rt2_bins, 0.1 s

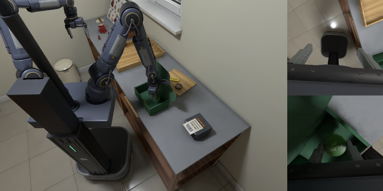R 107 -496 111, -3 -10 -99, -96 27 0, 54. L 445 21 374, 0 0 -100, 0 -100 0, 110. Base. Camera -569 -480 936, 64 6 -77, 3 -100 -6

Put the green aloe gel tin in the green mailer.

0 129 128 120 128 128 128 154 128 128 128 128 128 128 0 128 128 128
